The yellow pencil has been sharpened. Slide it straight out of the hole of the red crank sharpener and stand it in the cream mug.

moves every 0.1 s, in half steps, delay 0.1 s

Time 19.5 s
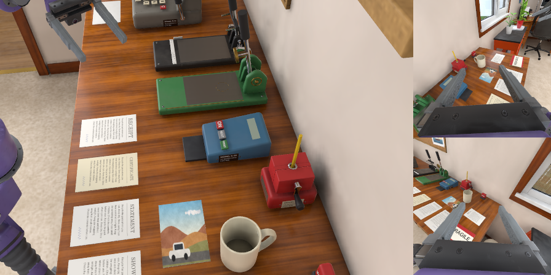C549 R452613257577532555561486422080e339559296 L451612404561535429424500435080e371558361

hold
L506502497
L517506494502498502500
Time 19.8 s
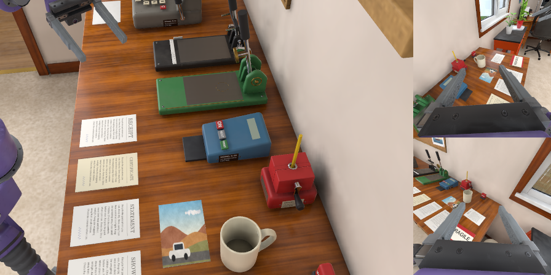C549 R452612257577532555561486422080e339559296 L451613404561535429424500435080e371558361

L538512489503496504500
L561518481505494507500
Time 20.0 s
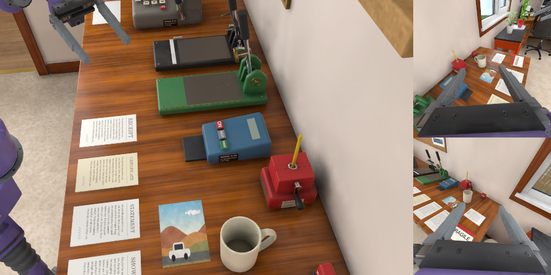C549 R452612257577532555561486422080e339559296 L454613403561536430424500434080e370558361

L580524476507490511500
L590528475510486513500
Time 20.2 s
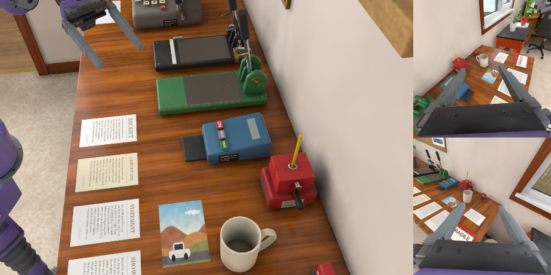C549 R452612257577532555561486422080e339559296 L464616400562541433427498432080e368557364

L594528474512484516500
L596526474512482518500
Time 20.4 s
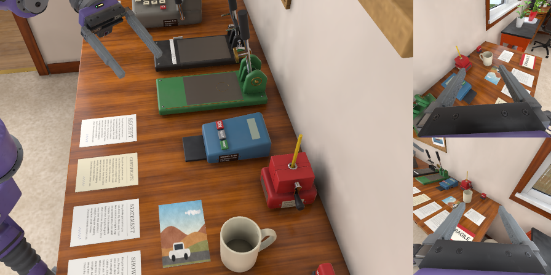C549 R452612257577532555561486422080e339559296 L474620397562547438431497428080e367557367

L596528474514480518500
L594528474514480518500
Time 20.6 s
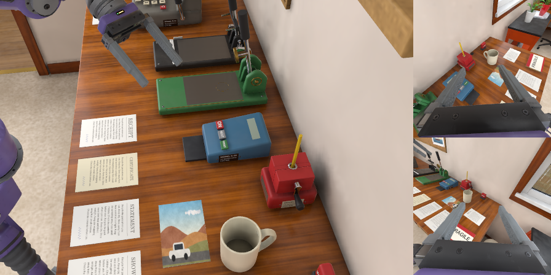C549 R452612257577532555561486422080e339559296 L484623394563555445436496423080e367556370

L594528474514480518500
L596528474516478520494
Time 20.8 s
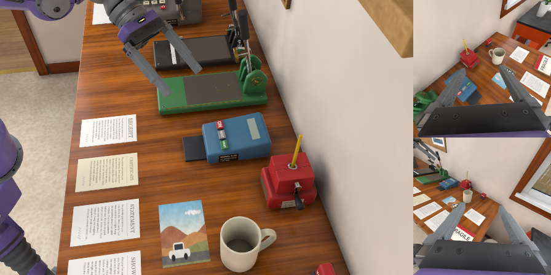C549 R452612257577532555561486422080e339559296 L492625392562560450440495420080e368555372

L596528476516478520500
L594530476514480518481
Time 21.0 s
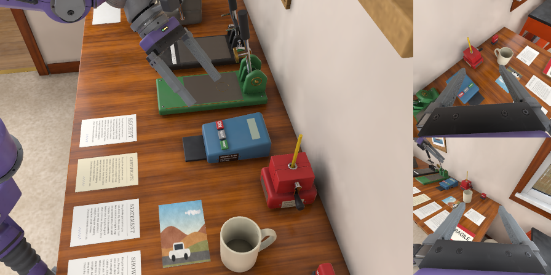C549 R452612257577532555561486422080e339559296 L502628389561568458447496415080e372555376

L592532473514482518500
L592532473514482518487
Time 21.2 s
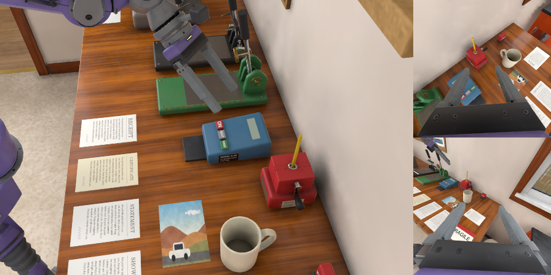C549 R452612257577532555561486422080e339559296 L512631386559573466453496412061e379555379

L592534473512484516500
L588538473510486513494
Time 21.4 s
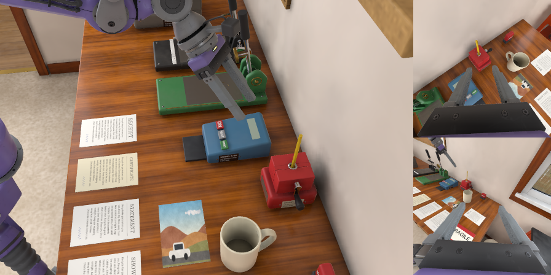C549 R452612257577532555561486422080e339559296 L525636382555580475460498408048e393557382

L580536474507490509500
L569534478505492507500
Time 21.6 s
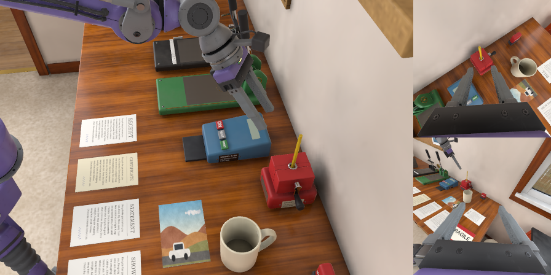C549 R452613257577532555561486422080e339559296 L534640379552583479464499407042e402560382

L550526484
L532518488
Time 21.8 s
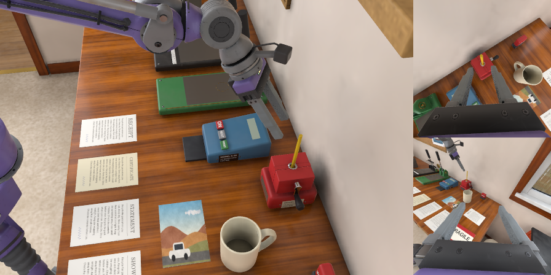C549 R452613257577532555561486422080e339559296 L540643378551584481466500406042e408562382

L515510494
hold
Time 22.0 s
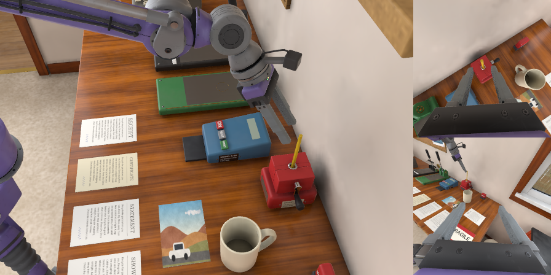C549 R452613257577532555561486422080e339559296 L542645377551584481466500406042e410563382

L500500500
hold
hold
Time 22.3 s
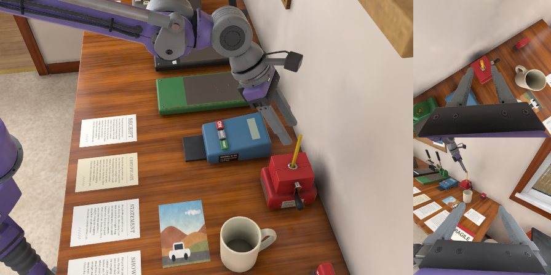C549 R452612257577532555561486422080e339559296 L542645377551584481466500406042e411563382

L504504499
L511512495
L519526492
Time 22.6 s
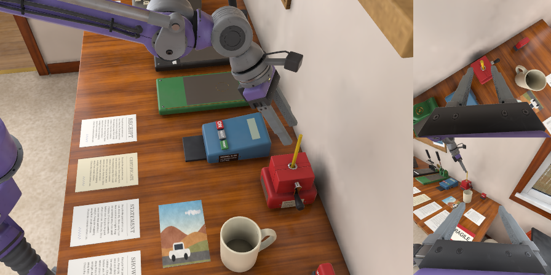C549 R452612257577532555561486422080e339559296 L542645377551584481466500406042e412564382

L530538490500500500482
L530538490
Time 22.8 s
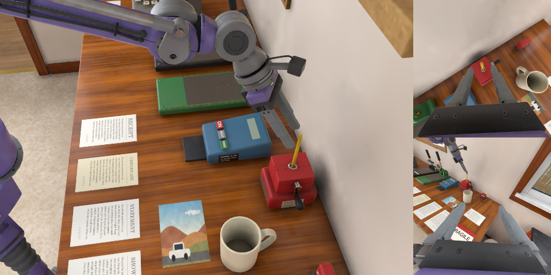C549 R452612257577532555561486422080e339559296 L545649376551584481466500406042e415566382

L521528493
L508514497
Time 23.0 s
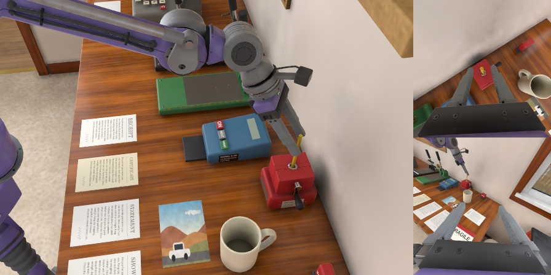C549 R452613257577532555561486422080e339559296 L548652375551584481466500406036e417567382

L502504498
hold
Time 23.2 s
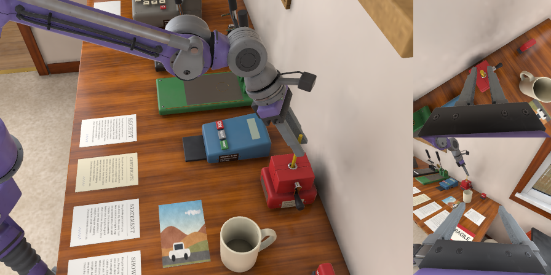C549 R452612257577532555561486422080e339559296 L549654374551584481466500406024e419568381

L500500500500500500476
hold
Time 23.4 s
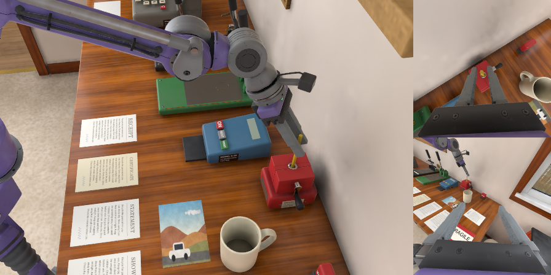C549 R452612257577532555561486422080e339559296 L549654374551584481466500406017e419568381

hold
hold
